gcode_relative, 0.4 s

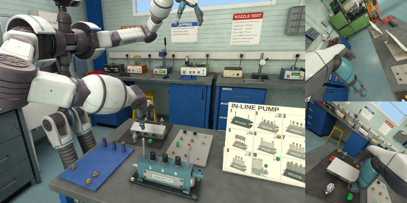R 489 26 123, 0 25 -97, -3 97 25, 84, tips 22 6 153, 34 110 154, 9 110 155. L 635 371 637, -1 0 -100, -96 -27 1, 119, tips 21 14 152, 30 -130 154, 6 -130 154. Base. Camera 873 -817 540, -36 88 -32, 93 37 -3

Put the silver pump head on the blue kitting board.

T1 G91 G1 X-5.9 Y14.9 Z-16.2 A3.4 B0.3 C0.4 S83.9
